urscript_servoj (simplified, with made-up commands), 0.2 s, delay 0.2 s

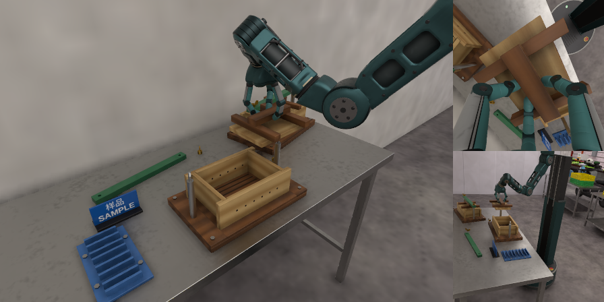R joints -9 29 95 -50 -110 -127, 518 -28 250, -7 -13 -99, -34 94 -10, 36, tips 0 -23 150, 29 17 153, -19 11 150. Torso joints 798. Base. Camera 88 621 573, 58 -64 -51, -75 -67 -2
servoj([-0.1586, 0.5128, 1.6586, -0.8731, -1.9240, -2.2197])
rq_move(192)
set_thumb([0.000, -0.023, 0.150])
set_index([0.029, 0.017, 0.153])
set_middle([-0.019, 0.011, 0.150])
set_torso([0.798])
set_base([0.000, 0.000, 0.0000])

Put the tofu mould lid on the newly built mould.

servoj([-0.3987, 0.5762, 1.3758, -0.8892, -1.9122, -1.9036])
rq_move(218)
set_thumb([0.000, -0.016, 0.147])
set_index([0.008, 0.005, 0.144])
set_middle([-0.010, 0.006, 0.145])
set_base([0.000, 0.000, 0.0002])
